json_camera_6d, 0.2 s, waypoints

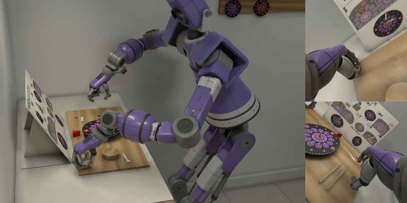R -261 -4 2066, -3 91 41, -86 19 -47, 34, tips 15 13 111, 15 81 112, 6 44 74, -10 40 66. L -264 248 1642, -3 92 40, 96 -8 26, 17, tips 15 -29 124, 24 -62 126, 6 -62 125, -10 -42 56. Base. Camera 921, 3 -92 -40
{"right": {"position": [-0.261, -0.004, 2.066], "rotation": [0.508, 0.361, -0.782, -0.861, 0.185, -0.473], "gripper": 0.034, "thumb": [0.015, 0.013, 0.111], "index": [0.015, 0.081, 0.112], "middle": [0.006, 0.044, 0.074], "ring": [-0.010, 0.040, 0.066]}, "left": {"position": [-0.264, 0.248, 1.642], "rotation": [-0.267, -0.394, 0.879, 0.963, -0.078, 0.257], "gripper": 0.017, "thumb": [0.015, -0.029, 0.124], "index": [0.024, -0.062, 0.126], "middle": [0.006, -0.062, 0.125], "ring": [-0.010, -0.042, 0.056]}, "base": [0.000, 0.000, 0.000]}

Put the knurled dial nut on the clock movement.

{"right": {"position": [-0.260, -0.004, 2.066], "rotation": [0.495, 0.361, -0.791, -0.869, 0.181, -0.461], "gripper": 0.022, "thumb": [0.016, 0.023, 0.106], "index": [0.016, 0.072, 0.107], "middle": [0.006, 0.044, 0.074], "ring": [-0.010, 0.040, 0.066]}, "left": {"position": [-0.263, 0.243, 1.643], "rotation": [-0.269, -0.394, 0.879, 0.963, -0.086, 0.256], "gripper": 0.004, "thumb": [0.016, -0.041, 0.121], "index": [0.023, -0.055, 0.124], "middle": [0.006, -0.057, 0.123], "ring": [-0.010, -0.042, 0.056]}, "base": [0.000, 0.000, 0.000]}
